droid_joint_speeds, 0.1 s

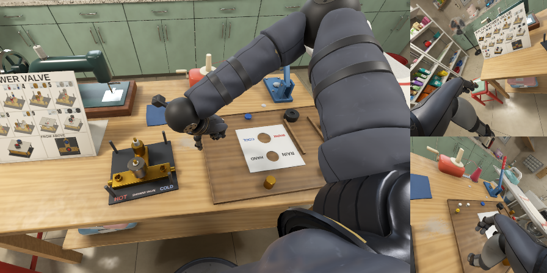R joints 110 37 -126 125 73 -94 155, 440 -232 126, 1 0 -100, 37 -93 0, 53, tips 15 13 124, 24 81 126, 6 81 125, -10 40 66, -22 39 59. L joints -37 62 86 133 85 -105 23, 291 466 314, 0 0 -100, -98 -18 0, 96, tips 15 12 123, 21 -106 124, 4 -106 125, -13 -107 122, -28 -104 102. Torso joints 646. Base. Head -30 50. Camera 117 -39 593, 56 -32 -77, -50 -87 0

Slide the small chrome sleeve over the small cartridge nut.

[-0.19, 0.91, 0.07, 0.30, -0.34, -0.31, 0.05, 0.45, 0.000, 0.000, 0.000, 0.000, 0.000, 0.000, 0.000, 0.000, 0.000, 0.000, 0.000, 0.000, 0.000, 0.000, 0.000, 0.00, -0.03, -0.01, 0.03, -0.01, 0.01, 0.00, 0.00, 0.000, 0.000, 0.000, 0.000, 0.000, 0.000, 0.000, 0.000, 0.000, 0.000, 0.000, 0.000, 0.000, 0.000, 0.000, 0.012, 0.000, 0.000, 0.00, 0.00, 0.00]
